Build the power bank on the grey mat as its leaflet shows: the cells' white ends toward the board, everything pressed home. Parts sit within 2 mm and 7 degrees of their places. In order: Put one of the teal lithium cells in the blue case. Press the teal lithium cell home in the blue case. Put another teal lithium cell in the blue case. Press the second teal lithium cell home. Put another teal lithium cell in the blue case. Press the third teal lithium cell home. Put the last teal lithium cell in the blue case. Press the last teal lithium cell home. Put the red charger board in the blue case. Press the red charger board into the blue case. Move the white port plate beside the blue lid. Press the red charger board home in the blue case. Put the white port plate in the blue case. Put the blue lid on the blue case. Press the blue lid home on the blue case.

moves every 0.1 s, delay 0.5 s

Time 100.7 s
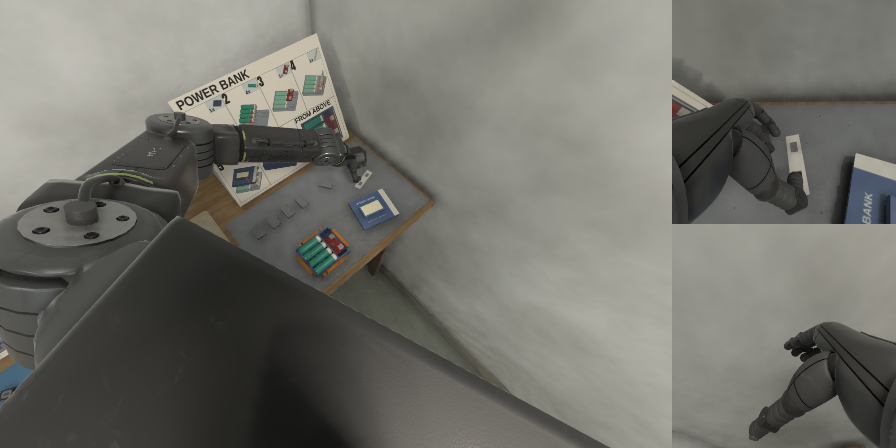C563 R560509322459527587591513539081t513490603i518589604m503590605r489590602l476588586e597492213 L518660370537591481477489403025t513487591i513435591m505463563r492466555l482467550e435587324 E528563

L503502496497462515500t500500499i500502500l499500500e555500502
L504502494497464515500t500501500i500500501e563476513
L503502495497464516500t501500500i500501500e573457517
L501500498498464516500t500499500i500499500e579453511
L499496503499468514500l501500500e572463500
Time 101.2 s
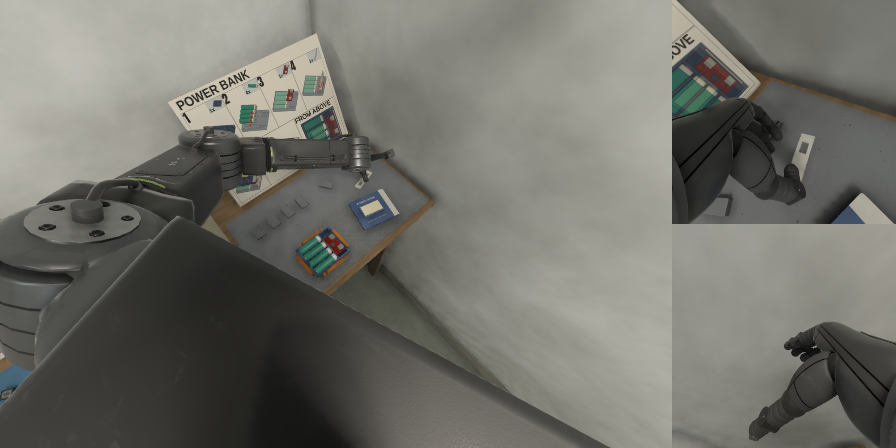C563 R560509323459527587591513539081t513490603i518589604m503590605r489590602l476588586e597492213 L518661370524597496533488406018t513483591i514440591m505464563r492466556l483467550e448592323 E528563

L499494504500475511500t500499500e558476491
L500493503500485506500e538488492
L500495501500492503500
hold
hold
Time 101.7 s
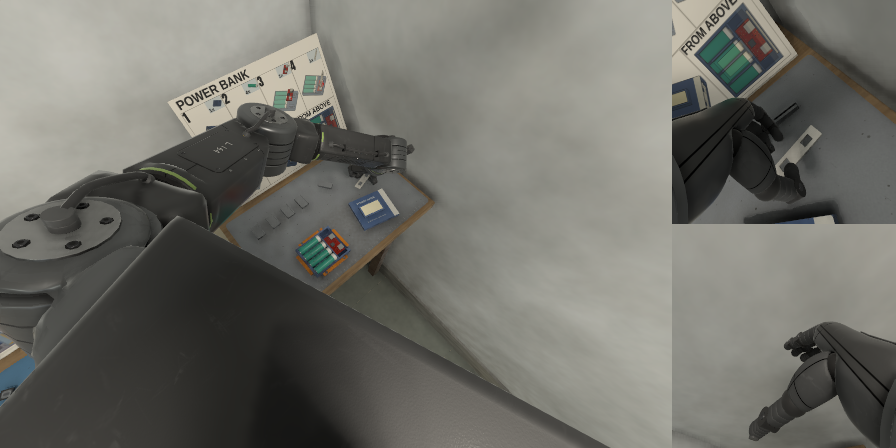C563 R560509322459527587591513539081t513490603i518589604m503590605r489590602l476588586e597492213 L519663368505600499574496433018t514482590i514440592m505463563r492466556l482467550e473581327 E528563

hold
hold
hold
hold
L498499498
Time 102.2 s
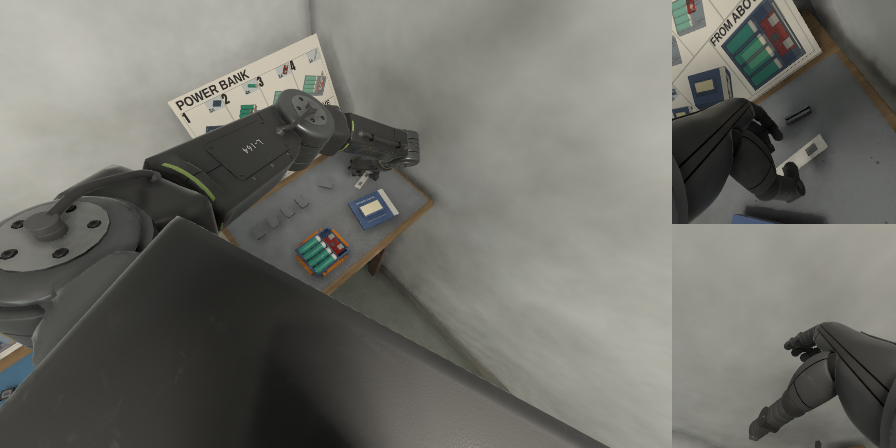C563 R560509322459527587591513539081t513490603i518589604m503590605r489590602l476588586e597492213 L519662369500600500583500443017t514481590i514440592m505463563r492466556l482467550e482578325 E528563

hold
hold
L498499499
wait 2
L499507499
L499513499
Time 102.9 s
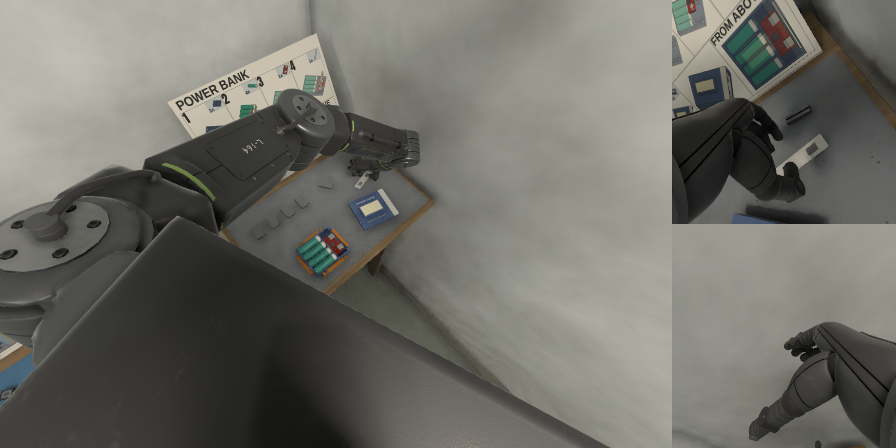C563 R560509322459527587591513539081t513490603i518589604m503590605r489590602l476588586e597492213 L519662369500600500582500443017t514481590i514440592m505463563r492466556l482467550e482578325 E528563

L499517498
L499516498
L499514498
L499511499
L499507499
hold
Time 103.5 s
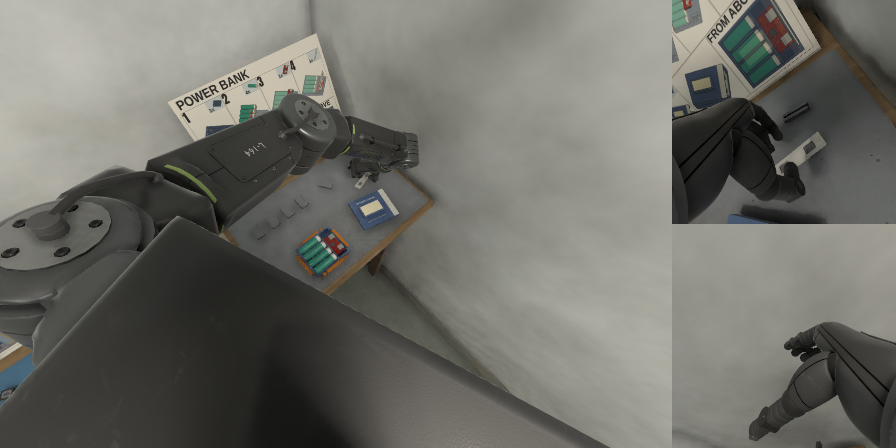C563 R560509322459527587591513539081t513490603i518589604m503590605r489590602l476588586e597492213 L519665369500600500583500444017t514481590i514440592m505463563r492466556l482467550e483580323 E528563

hold
hold
hold
Lt500495500i500504501
hold
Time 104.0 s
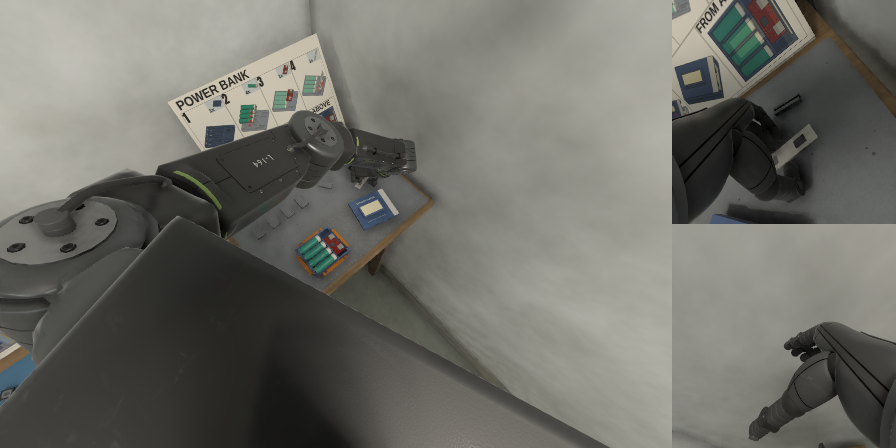C563 R560509322459527587591513539081t513490603i518589604m503590605r489590602l476588586e597492213 L519669369500600500583500444017t514481590i514440591m505463563r492466556l482467550e486583321 E528563

hold
Li500504501
Li500504501
hold
Lt500498501i500504501
Lt500497501i500504501
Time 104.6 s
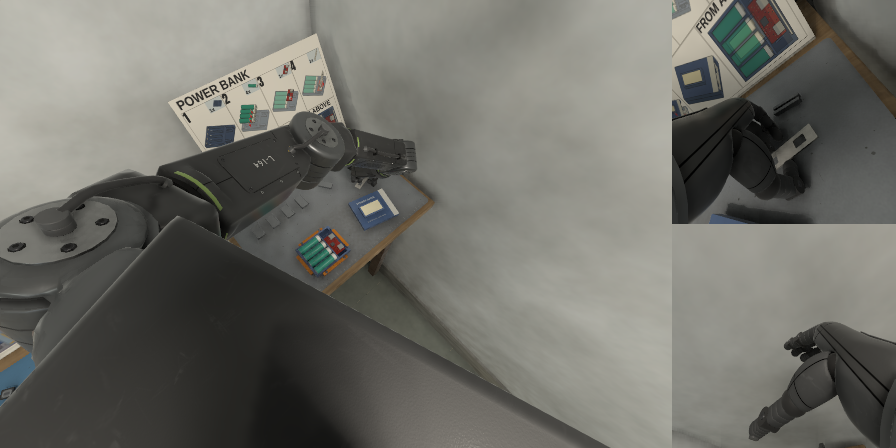C563 R560509323459527587591513539081t513490603i518589604m503590605r489590602l476588586e597492213 L519669369500600500583500444013t514478590i514442591m505463563r492466556l482467550e486584320 E528563

hold
Lt501497500i501504501
Lt501501500i500500501
Lt501499499i501503499m500500499r500500499l500500499
Lt500497498m500500497r500500497l500500498
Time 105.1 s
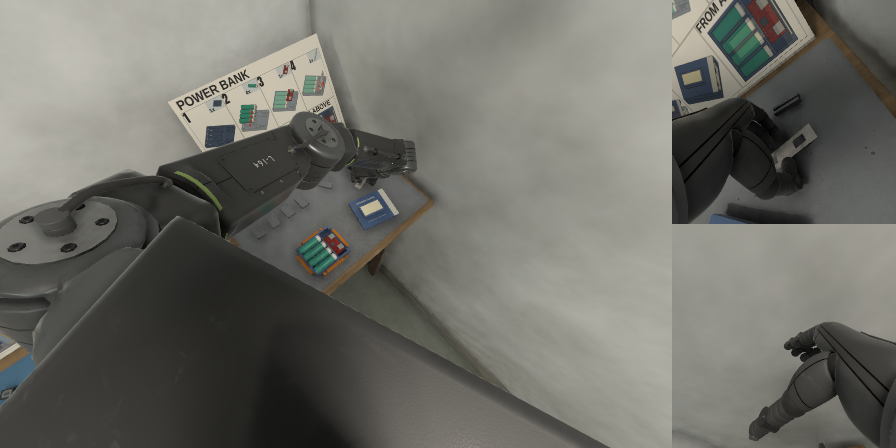C563 R560509323459527587591513539081t513490603i518589604m503590605r489590602l476588586e597492213 L519669369500600500583500444008t514476590i515446591m505463562r492466556l482467550e486584321 E528563

Li500504499
Lm500500497l500500498
Lm500500497r500500498l500500498
hold
Lm500500497r500500498l500500498
hold
Lm500500498r500500498l500499498
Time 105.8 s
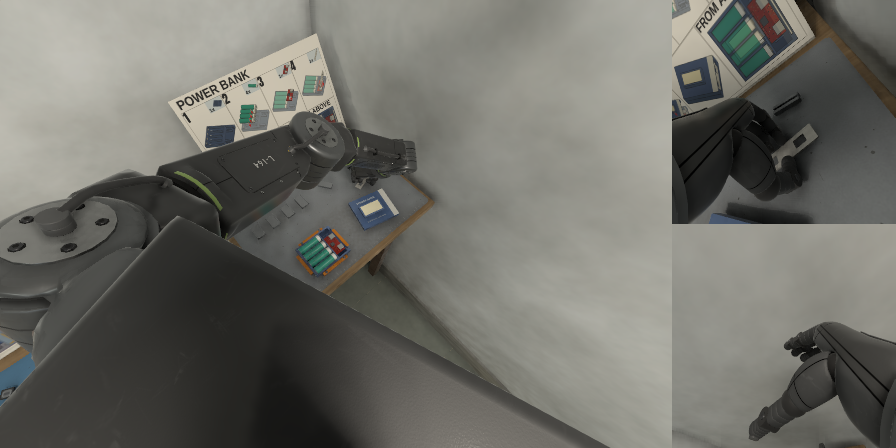C563 R560509323459527587591513539081t513490603i518589604m503590605r489590602l476588586e597492213 L519669369500600500583500444007t514475590i515448591m505463559r492467553l482467548e486584321 E528563

hold
L498499499
L498496499m500499499r499499499l500499499
L498492499500499500500
L499489499
L499485499
L499482499r500499499
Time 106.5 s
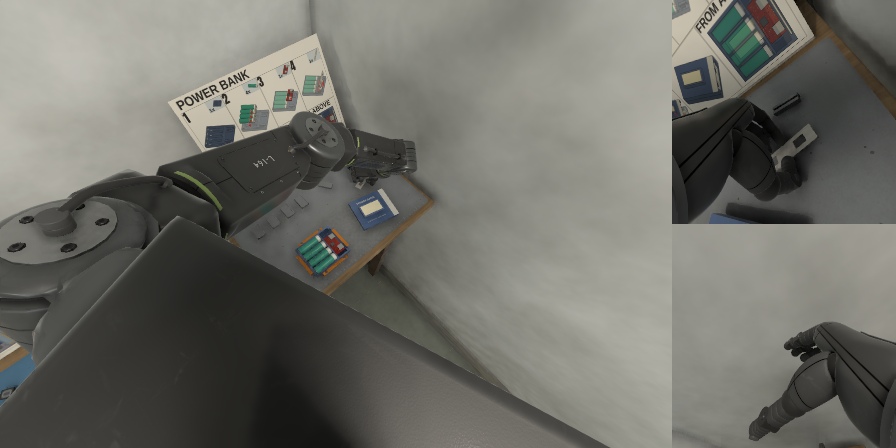C563 R560509323459527587591513539081t513490603i518589604m503590605r489590602l476588586e597492213 L519669369500600500582500443007t514475590i515448591m505463555r492467550l482466545e486583321 E528563

L500478496500502500500e490480512
L500476490500506500500e489473516
L501479480500511500500e487470517
L502486469499517500500e486472515
L503492460499521500500e491474512
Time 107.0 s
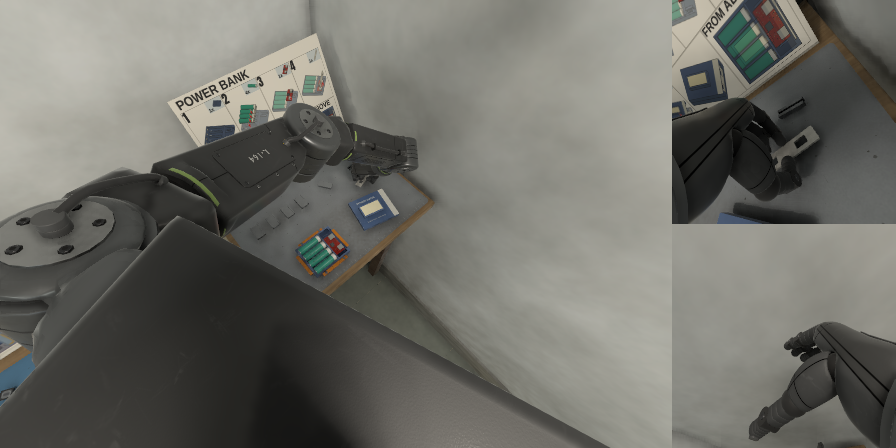C563 R560509322459527587591513539081t513490603i518589604m503590605r489590602l476588586e597492213 L519665369500600500583500444007t514475590i515448592m505462554r491466549l482465544e483580323 E528563

L504497455499524500500e495477508
L504499453499525500500e499481505
L504500453499526501500
L504502457499524501500
L503506464499520500500
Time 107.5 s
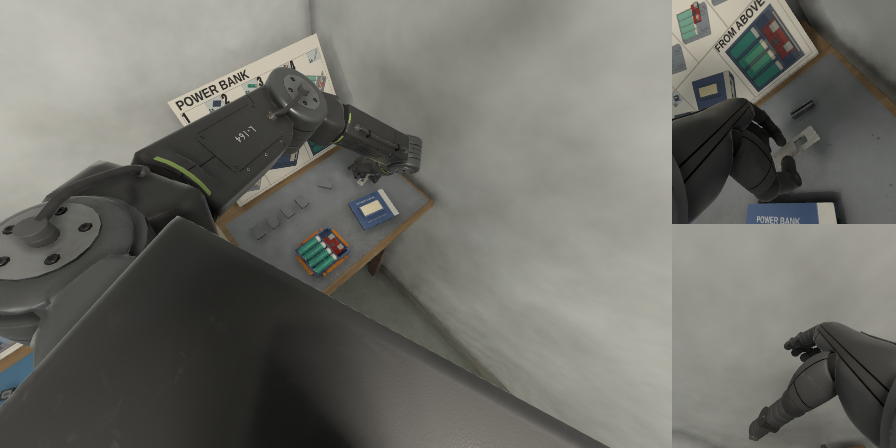C563 R560509322459527587591513539081t513490603i518589604m503590605r489590602l476588586e597492213 L520658361500600501573500432007t514475590i515448592m505462554r491465548l482465544e478570329 E528563

L503507474499514500500
L501505485
hold
hold
hold
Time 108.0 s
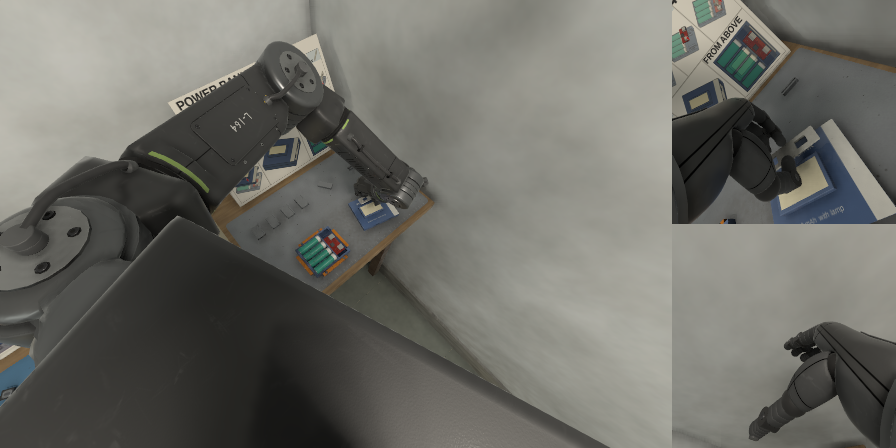C563 R560509322459527587591513539081t513490603i518589604m503590605r489590602l476588586e597492213 L522659345500600500547501412007t514475590i515448592m505462554r491465548l482465544e478565331 E528563

hold
L499502499
L500505499
L500507499
L500508499
Lt500497499i501505497
L499503499
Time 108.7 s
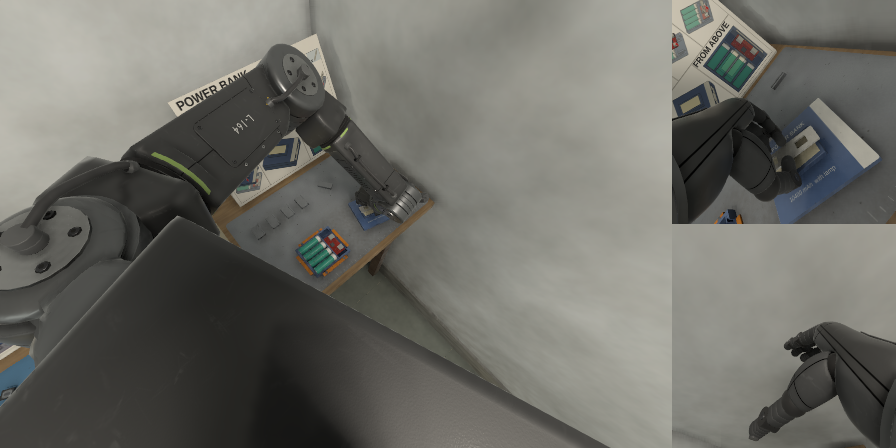C563 R560509322459527587591513539081t513490603i518589604m503590605r489590602l476588586e597492213 L522660341500600500541500409007t514475590i515448592m505462554r491465548l482465544e478565331 E528563

hold
hold
hold
Lt500498499i501503498
Lt500499500i500501500
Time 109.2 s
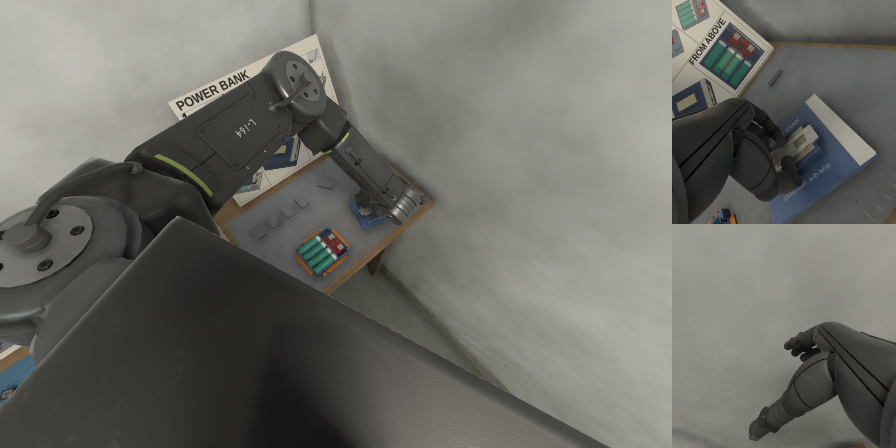C563 R560509322459527587591513539081t513490603i518589604m503590605r489590602l476588586e597492213 L522663341499600500541500409007t514475590i515448591m505462554r491465548l482465544e479567330 E528563

Lt500501500i500499500
Lt500502500
Lt500503500i500498500
Lt500503500i500497500
Lt499505500i499493500m500500501r500500501l500500501
Lm500501504r500502502l500501503
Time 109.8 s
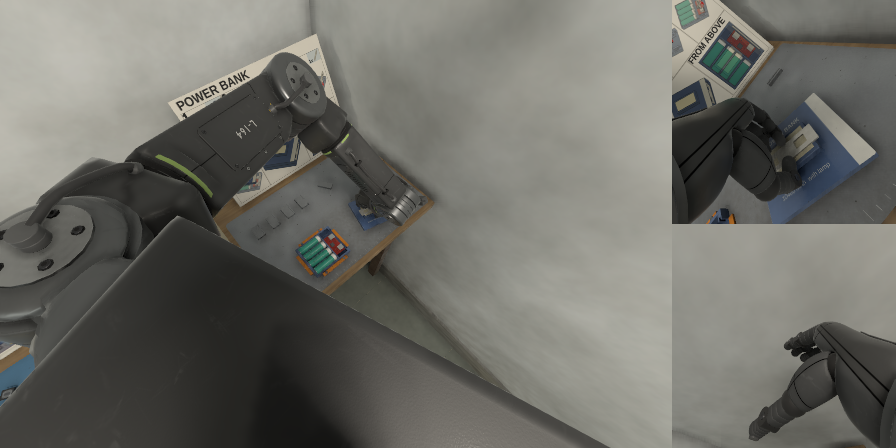C563 R560509322459527587591513539081t513490603i518589604m503590605r489590602l476588586e597492213 L522663341500600500541500409007t514475590i515448591m505462554r491465548l482465544e479567330 E528563

Lm500501506r500501505
Lt501500500i499497501m500501506l500500503
L499498499t500499500r500500503l501501503
L499491499i499497501m500500502r500500502
L499482500m500500501r500500502l501501502
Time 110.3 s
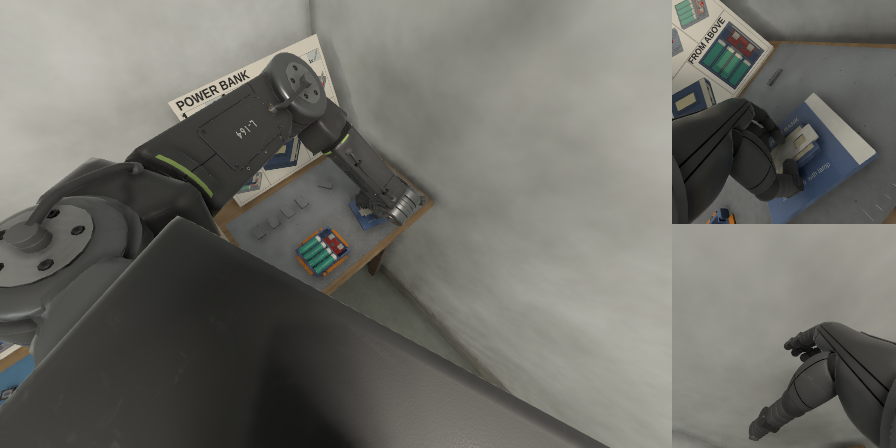C563 R560509322459527587591513539081t513490603i518589604m503590605r489590602l476588586e597492213 L522663341500600500541500409014t514480590i515444591m505462555r491465549l482465544e479567330 E528563

L499476500i500499500e497482505
L499475499i500501500r500500501l500500501
L500482499
hold
Li500501500
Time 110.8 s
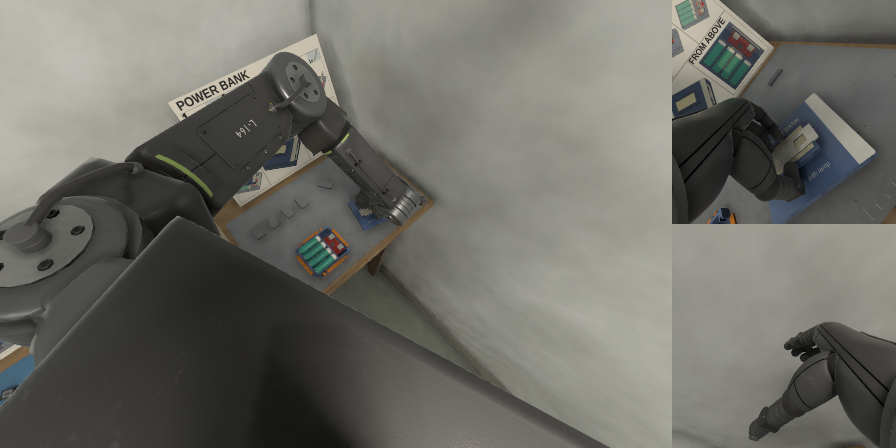C563 R560509322459527587591513539081t513490603i518589604m503590605r489590602l476588586e597492213 L522662341500600500541500409017t514481590i514439592m505464562r492466554l482467549e478566330 E528563

hold
hold
hold
hold
Lt501501501i500499501
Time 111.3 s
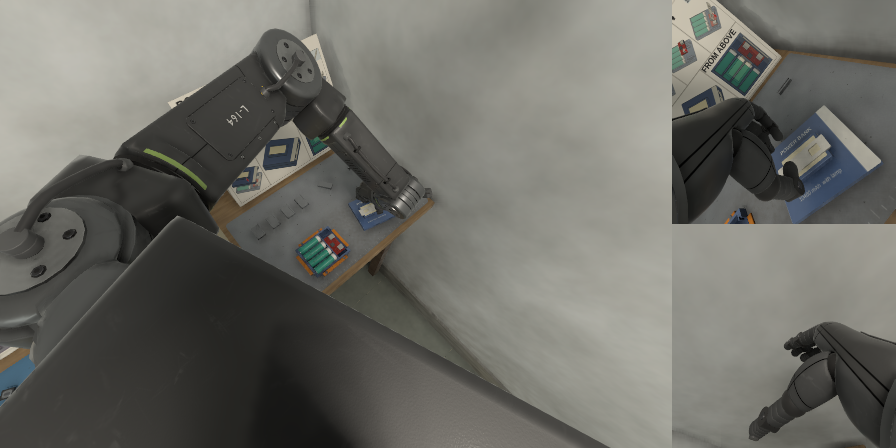C563 R560509322459527587591513539081t513490603i518589604m503590605r489590602l476588586e597492213 L522655341500600500541500409016t514481590i514440592m505464562r492466555l482467550e477561332 E528563

Lt501505507i499493508
Lt500515513i498482513
Lt500525512i499477511
Lt500525506i500481504
Lt499516500i501489499
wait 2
Lt499501500i500499500
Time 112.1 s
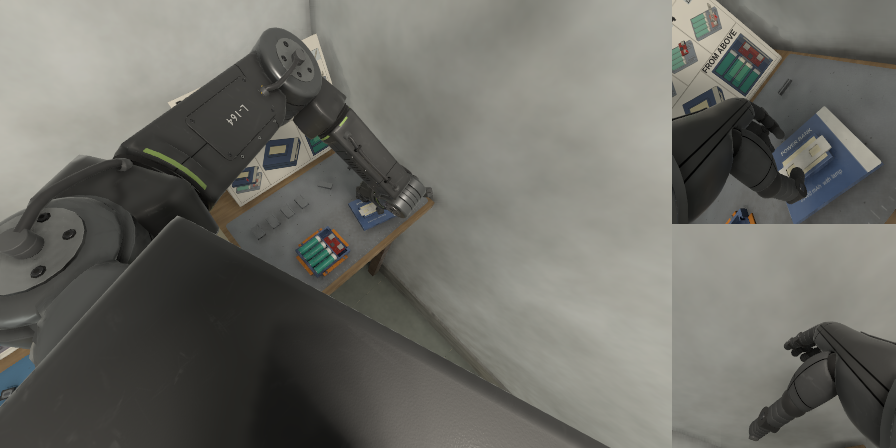C563 R560509322459527587591513539081t513490603i518589604m503590605r489590602l476588586e597492213 L522655341500600500541500409039t514494603i512422605m505464562r492466555l482467550e477561332 E528563

hold
L498498498501503499500t500490502i500510502
L495496496502510498500t500490502i500511502
L492494494504518497500t500492501i500507501
L489493491505528496500t500496500i500504500e483485507
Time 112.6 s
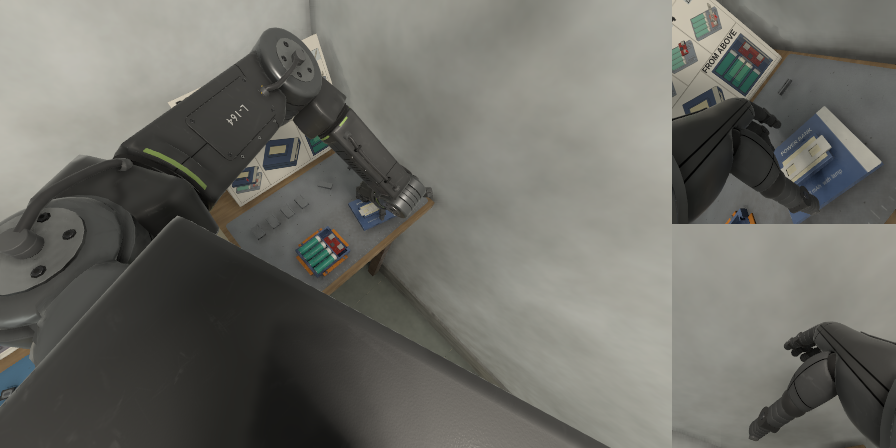C563 R560509322459527587591513539081t513490603i518589604m503590605r489590602l476588586e597492213 L522655341500600500541500409060t513510603i513411604m505464562r492466555l482467550e477561332 E528563

L488493488507534495500e475489508
L486495486508538495500i500501500e464500508
L485496485509539495500t500496500i500504500e452511507
L485497485510540495500t499500500i500501500e441518505
L485497486511540496500t500499500i500501500e437521501
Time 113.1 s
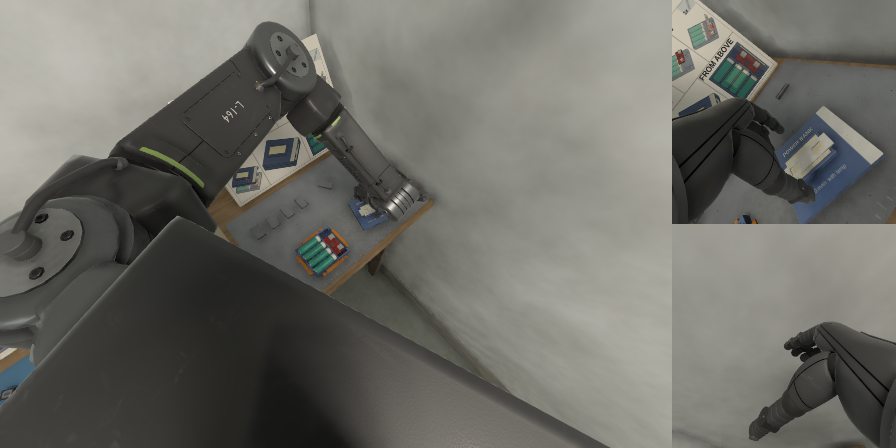C563 R560509322459527587591513539081t513490603i518589604m503590605r489590602l476588586e597492213 L521653340502600503526502403046t513501605i513421606m505464562r492466555l482467550e474559333 E528563

L485497486512540496500i500499500e434520497
L485497486513540497500e435519492
L485498486514539498500e435518488
L485498487515539499500e437518483
L485499487516539499500e438515480
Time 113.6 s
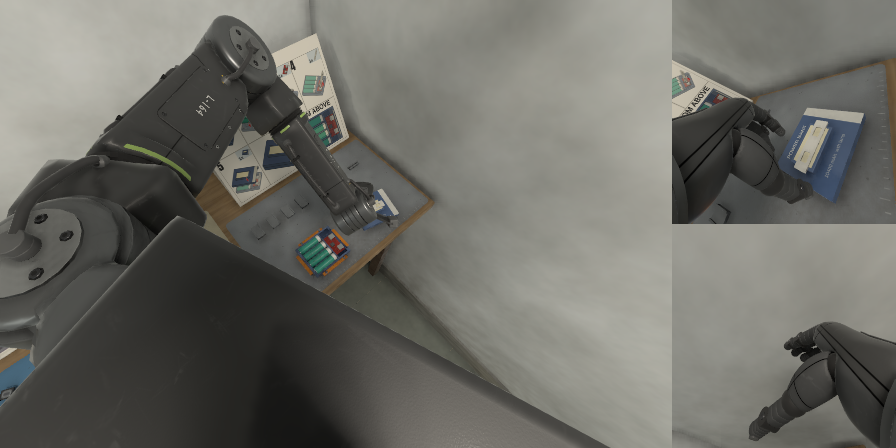C563 R560509322459527587591513539081t513490603i518589604m503590605r489590602l476588586e597492213 L516652335512599511474514404042t513499605i513424606m505464562r492466555l482467550e457561336 E528563

L484500488517539500500e442513477
L484501487518539501500e447512475
L484501487518538502500e454508476
L484502487519538503500e461507477
L484503488520537503500
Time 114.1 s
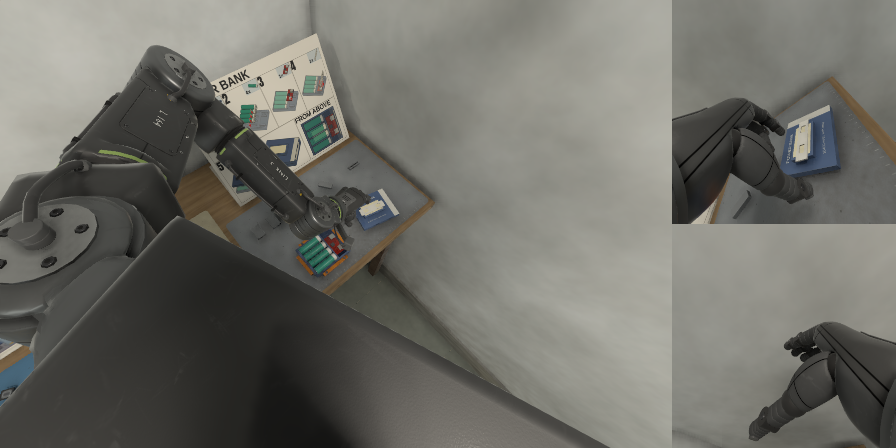C563 R560509323459527587591513539081t513490603i518589604m503590605r489590602l476588586e597492213 L511651330522595520430530435042t513498605i513424606m505464562r492466555l482467550e432568331 E528563

L485504488520537504500
L485505488521536505500
L485506488522535506500
L485507487522534506500
L485508487523534507500e497493500
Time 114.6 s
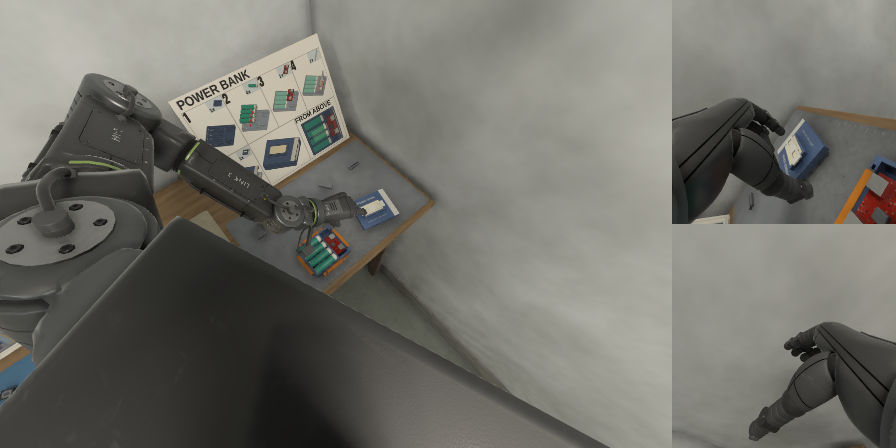C563 R560509323459527587591513539081t513490603i518589604m503590605r489590602l476588586e597492213 L506651325533590528409538486042t513498605i513424606m505464562r492466555l482467550e415571323 E528563

L486509487524533508500
L486511487524532508500
L488512488522529508500
L490513490519524507500
L493511493514517505500
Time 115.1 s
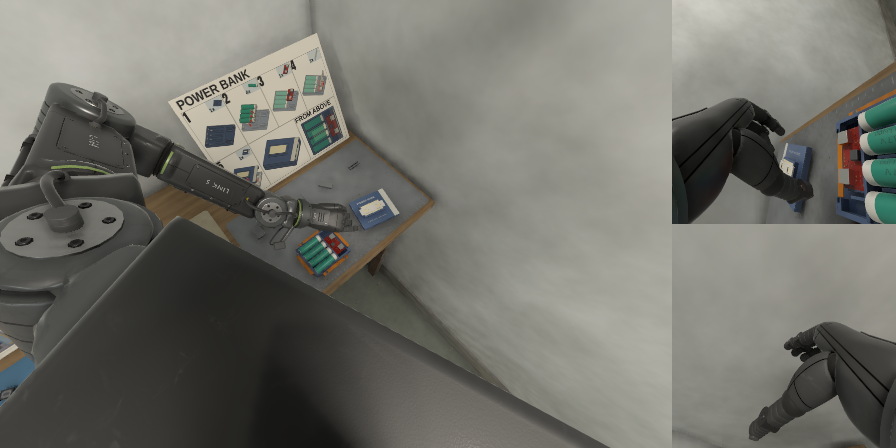C563 R560509323459527587591513539081t513490603i518589604m503590605r489590602l476588586e597492213 L501653321543583536413528540042t513498605i513424606m505464562r492466555l482467550e409570319 E528563

L496508495508510503500
hold
L500501498
hold
hold
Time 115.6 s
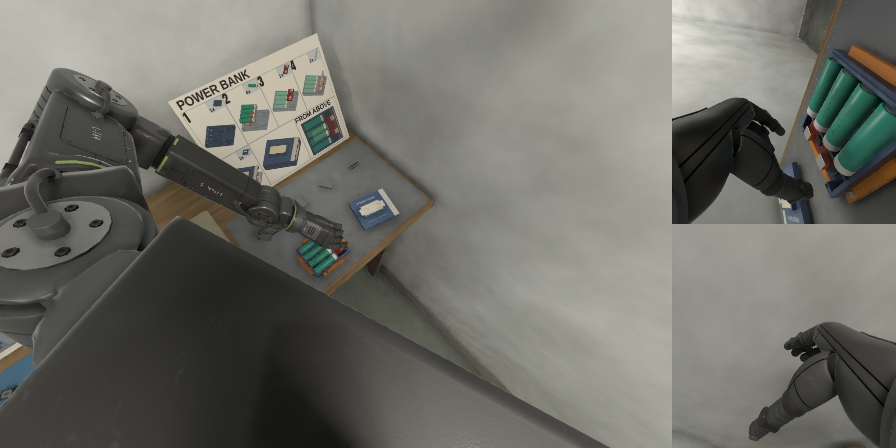C563 R560509323459527587591513539081t513490603i518589604m503590605r489590602l476588586e597492213 L496657317550576542433503574042t513498605i513424606m505464562r492466555l482467550e411567322 E528563

hold
hold
hold
hold
L501499499
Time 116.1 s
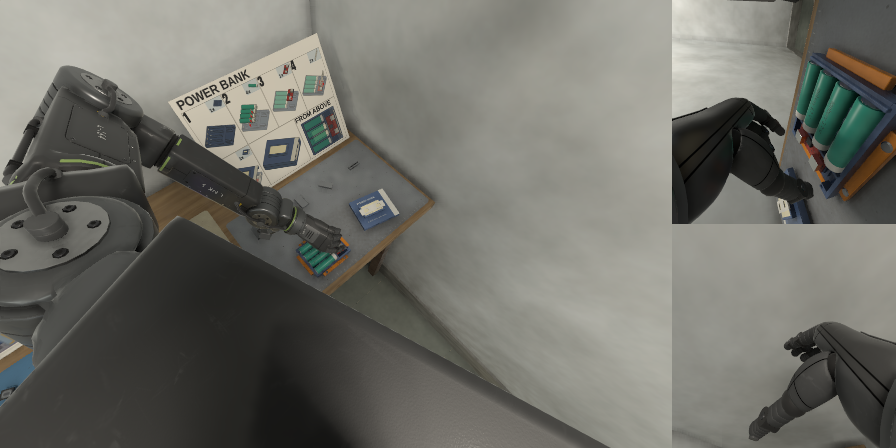C563 R560509323459527587591513539081t513490603i518589604m503590605r489590602l476588586e597492213 L496658317551575542436500577042t513498605i513424606m505464562r492466555l482467550e413567323 E528563

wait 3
L501506498501501500500
L501513498501502501500
L501516498
L501515499
hold
L500505499
hold
Lt500498500i500502500
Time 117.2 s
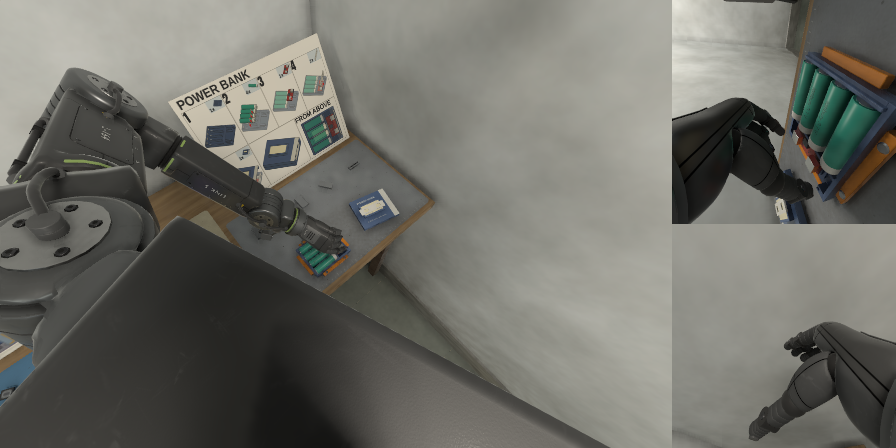C563 R560509323459527587591513539081t513490603i518589604m503590605r489590602l476588586e597492213 L496661317551575542437500578042t513498605i513424606m505464562r492466555l482467550e415569323 E528563

Lt500493500i500507500m500500498r500500498l500500498
Lm500500497
Lt500502500i500497500m500500501r500500501l500500501
hold
Lt500506500i500493500
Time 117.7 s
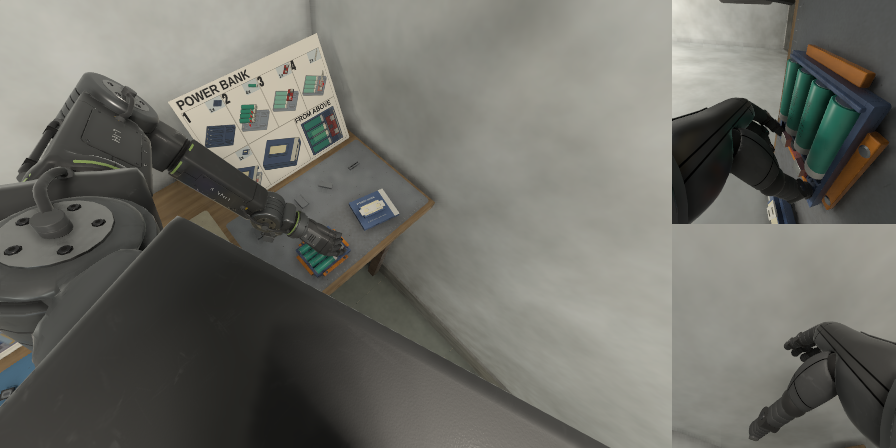C563 R560509323459527587591513539081t513490603i518589604m503590605r489590602l476588586e597492213 L497664317551575542437499578041t513497605i513425606m505464562r492466555l482467550e416570324 E528563

Lt500503500i500498500
Lt500496500i500504500
Lt500491499i500509499
hold
Lt500499500i500501500l500500499
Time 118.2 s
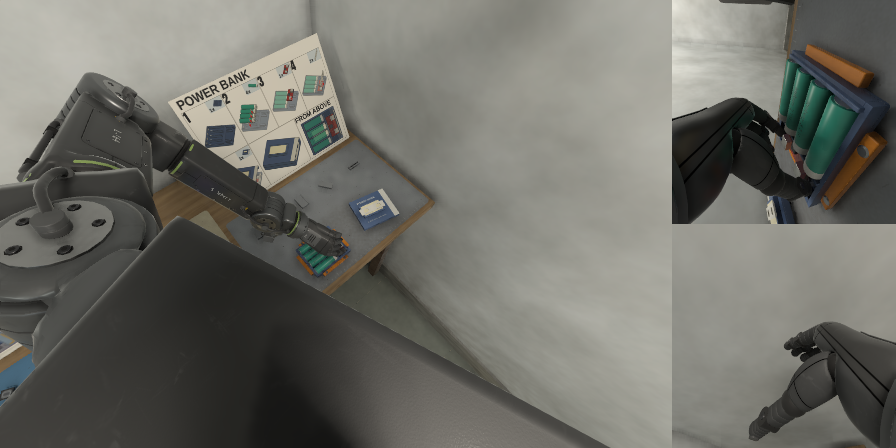C563 R560509323459527587591513539081t513490603i518589604m503590605r489590602l476588586e597492213 L496664317551575542437499578040t512497605i512424606m505464562r492466556l482467550e416570324 E528563

Lt501494500i501506500m500500498r500500498l500500498
Lt501488499i501512499m500500497l501500498
L500498499t501486499i501514499r500500497l501500498
L500496499t500484498i501516498m500500497l501499498
L500495499t500484498m500500497r500500498
Lt501483498r500500498l500500498
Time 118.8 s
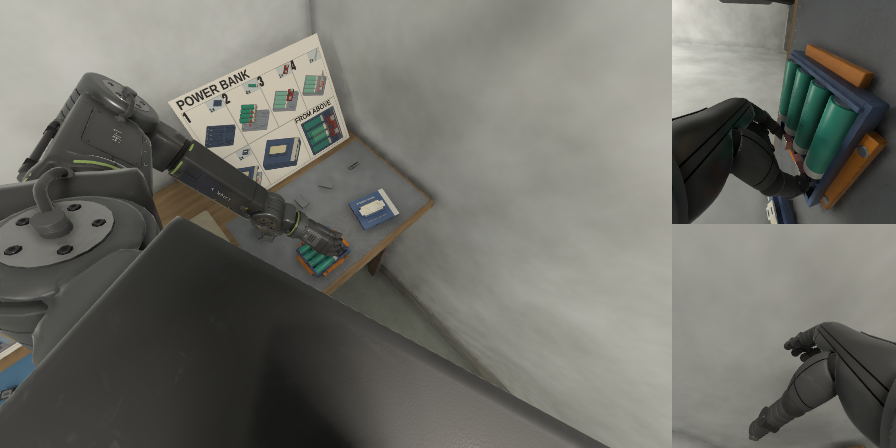C563 R560509323459527587591513539081t513490603i518589604m503590605r489590602l476588586e597492213 L496664317551575542437499578032t513492605i513430606m505464562r492466556l482467550e416570324 E528563

Lm500500497r500500498l500500498
hold
L500499499m500500497r500500498l500500498
hold
hold
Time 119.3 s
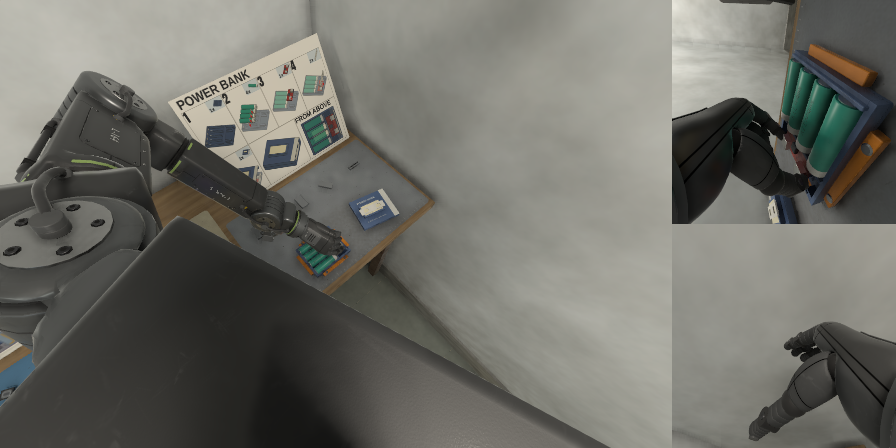C563 R560509323459527587591513539081t513490603i518589604m503590605r489590602l476588586e597492213 L496663317551575542437499578030t512490605i512432605m505464557r492466552l482466547e416570324 E528563

L500501499499499500500m500499499r500499498l500499499
L500503499499498500500
L500504499
hold
L500501499500499500500
hold
Lm500499499r500499499l500499499
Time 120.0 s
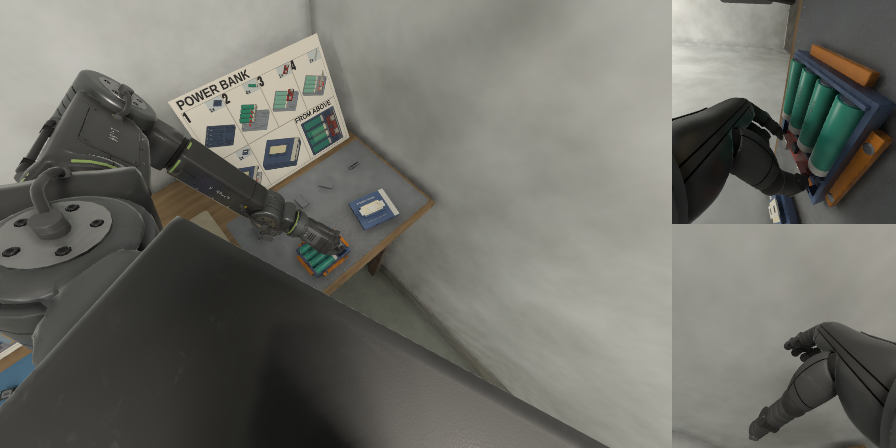C563 R560509323459527587591513539081t513490603i518589604m503590605r489590602l476588586e597492213 L496663317550576542436500577030t513490605i512432605m505463553r492466548l482466544e416570324 E528563

hold
Lt500488499i501512499
Lt500496500i500504500m500501500l500501500
Lt500501500i500499500m500501501r500501501l500501501
Lt500501500i500499500
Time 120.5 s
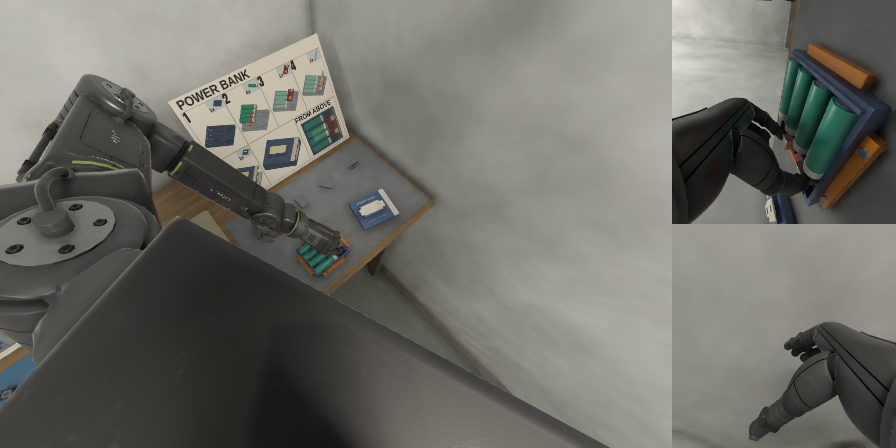C563 R560509323459527587591513539081t513490603i518589604m503590605r489590602l476588586e597492213 L496664317550576542435500576031t513490605i512432605m505462553r492465548l482465543e415571323 E528563

Lt500502500i500498500
Lt500502500i500498500
Lt500505500i500495500m500500501r500500501l501500501
Lm500501505r500500503l501501502
Lm500500505l501501505
Lm500500505l500501504
L500498499m500500505r500499503
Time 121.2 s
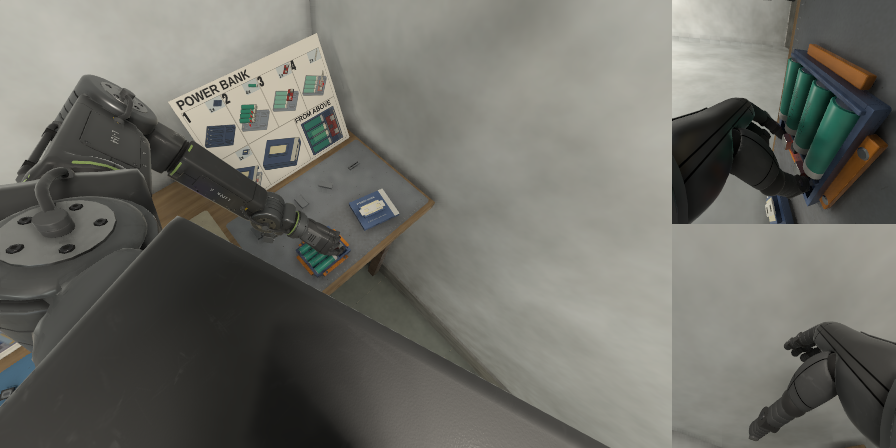C563 R560509323459527587591513539081t513490603i518589604m503590605r489590602l476588586e597492213 L496664317550576542435500576034t512493605i512429606m505463553r492466548l481466544e415571323 E528563

L500492499l500500501
L500486499r500500503l500500501
L500487499l500500501
L500491499l500500501
Lr500501501
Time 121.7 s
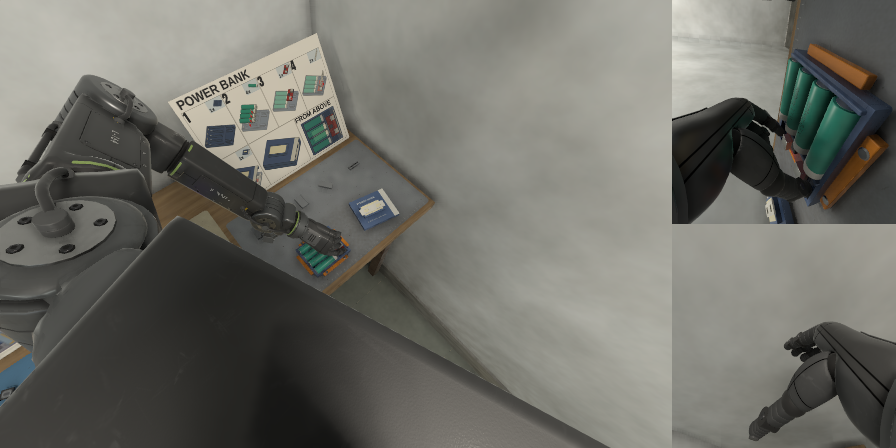C563 R560509323459527587591513539081t513490603i518589604m503590605r489590602l476588586e597492213 L496664317550576542435500576040t512496605i512425606m505463560r492466552l482467548e415571323 E528563

hold
hold
L490498505503500502500
L480496510505500504500
L476498512506500505500
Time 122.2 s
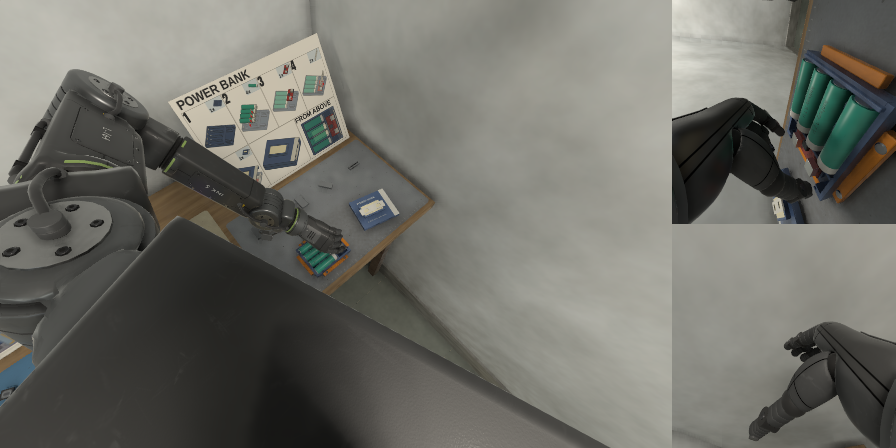C563 R560509323459527587591513539081t513490603i518589604m503590605r489590602l476588586e597492213 L496660317550576542435500576041t513497605i512425606m505463562r492466555l482467549e414569323 E528563

L479500510505500504500
L486505506503500503500
L493508503
L498512501
L500513499
L500510499
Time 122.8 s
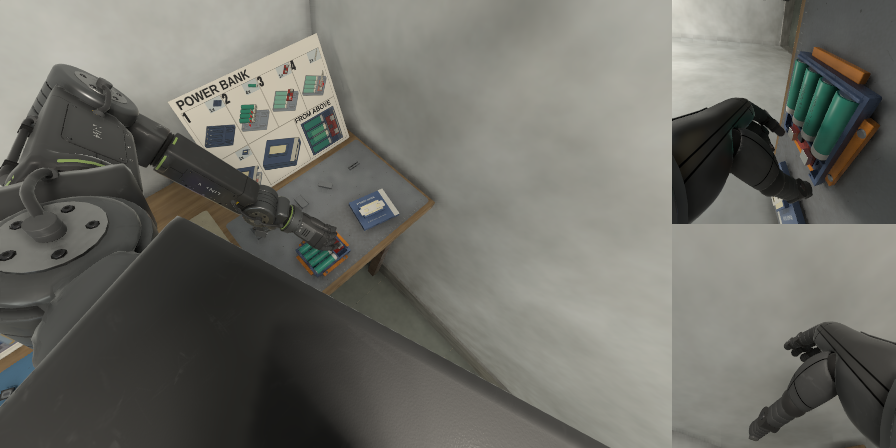C563 R560509323459527587591513539081t513490603i518589604m503590605r489590602l476588586e597492213 L491659320547576545435494576041t513497605i512425606m505463562r492466555l482467550e410565322 E528563

Li503499500
hold
hold
Li504497501
Li505497501
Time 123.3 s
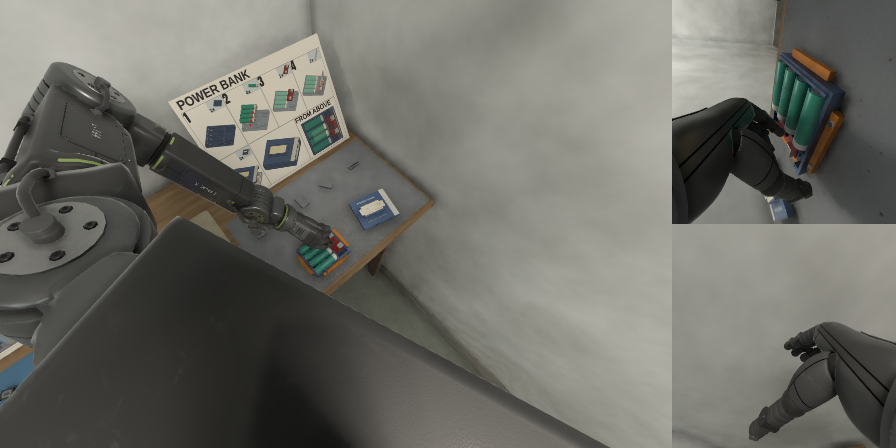C563 R560509323459527587591513539081t513490603i518589604m503590605r489590602l476588586e597492214 L489662321546575547436493576040t513497605i510425605m505463562r492466555l482467550e412566323 E528563

L499505502
L499498502i506496501
L499491502i507496501
L500484501i507496501
L500481500i505497500
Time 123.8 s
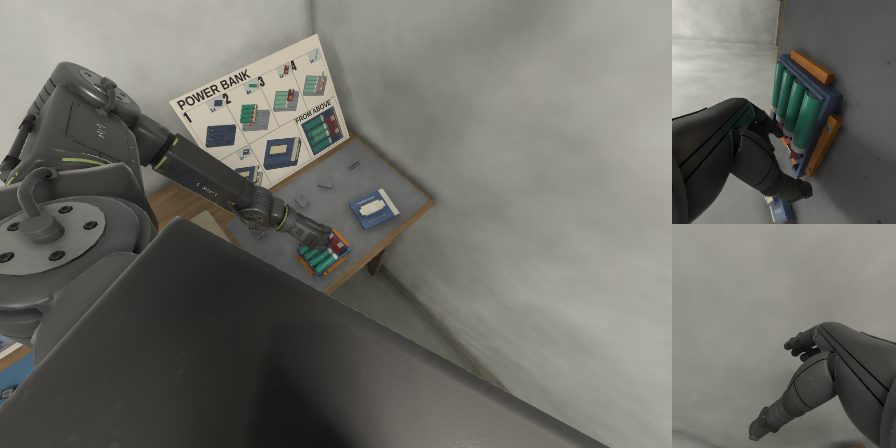C563 R560509323459527587591513539081t513490603i518589604m503590605r489590602l476588586e598492214 L489663321547575546435494576040t513497605i510427605m505463562r492466555l482467550e413566323 E528563

L500483499i499500500
Li496502500
hold
L500499499
Li499501499
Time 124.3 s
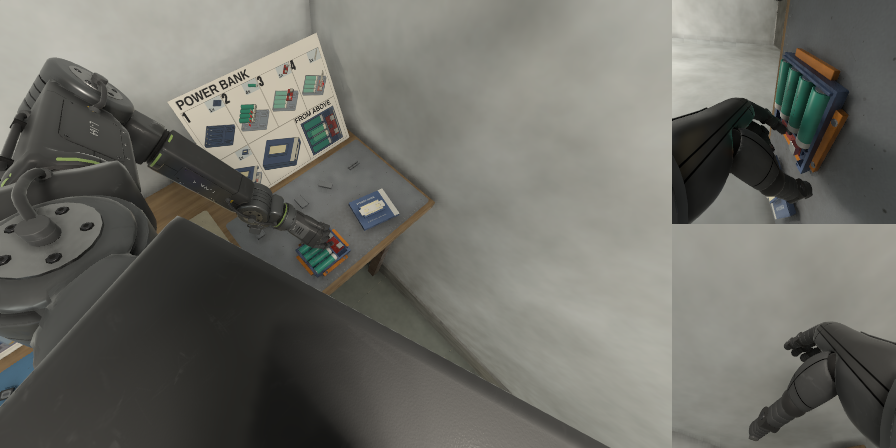C563 R560509323459527587591513539081t513490603i518589604m503590605r489590602l476588586e597492213 L488659321546576547436492576042t512497605i517422606m505463562r492466555l482467550e410564321 E528563

hold
L501499498500499500500t500505500i500495500
L505496498499495503500t500511499i500489499
L508492499499492506500t500512498i500487498e477526474
L510489502497486511500i500492498e477534469
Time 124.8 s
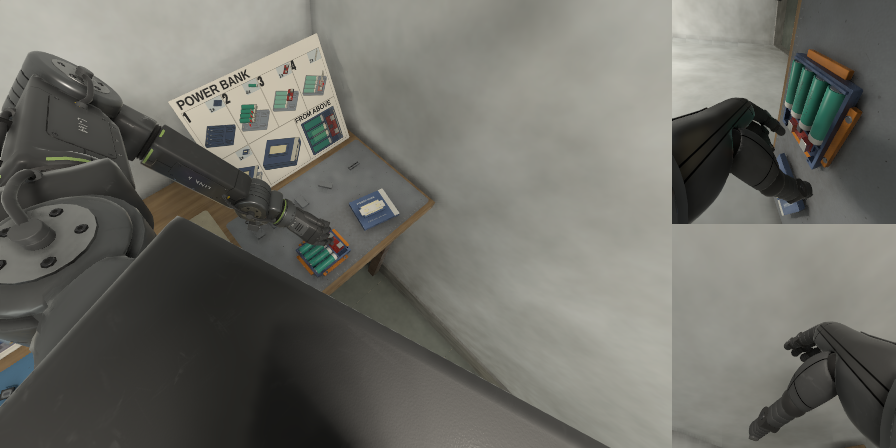C563 R560509323459527587591513539081t513490603i518589604m503590605r489590602l476588586e597492213 L489657322545576547436492576041t513497605i513424606m505463562r492466555l482467550e409562321 E528563

L512488508496479517500
L516488514494472521500t500502500
L521488517492467523500
L525489518489466523500
L527490518485467522500
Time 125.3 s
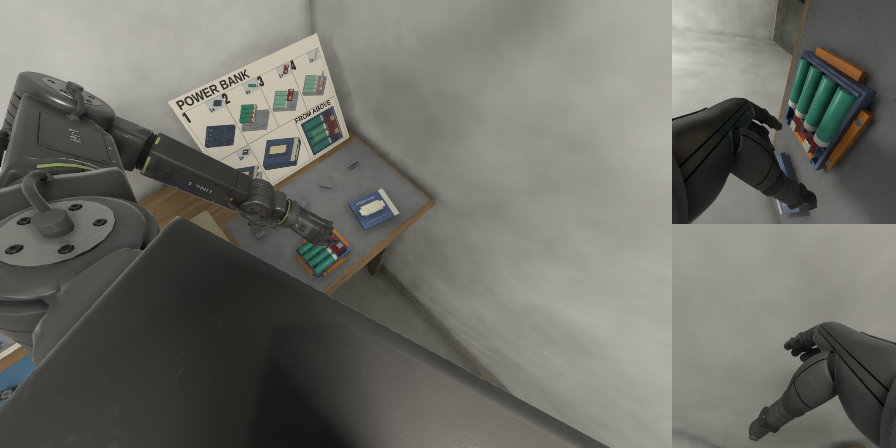C563 R560509323459527587591513539081t513490603i518589604m503590605r489590602l476588586e597492213 L491655321538579548431490572058t513509603i513412604m505463562r492466555l482467550e404568315 E528563

L528492517481469520500
L527493517477470518500
L527495517473471514500
L526496518471471509500
L525498518469472504500e537506512
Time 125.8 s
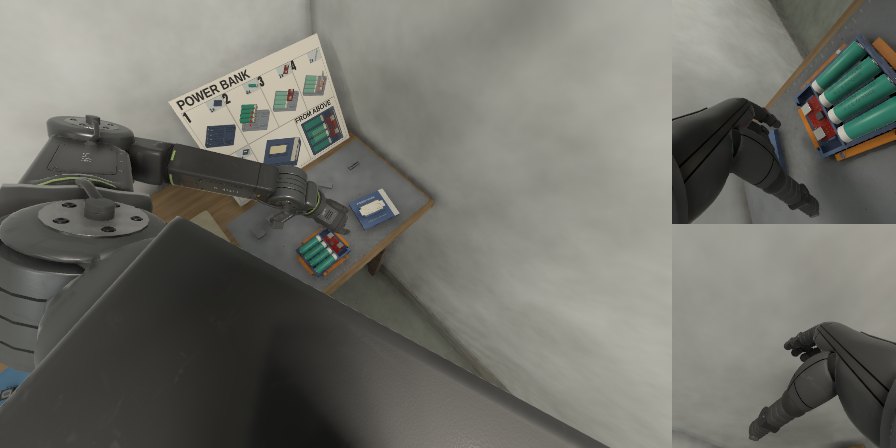C563 R560509323459527587591513539081t513490603i518589604m503590605r489590602l476588586e597492213 L497652327494590543414474543061t513511603i513411604m505463562r492466555l482467550e411580317 E528563

L524499518469472499500
L522500519470472494500
L520502518471472490500e516509499
L518504517473471486500
L517505516475470483500
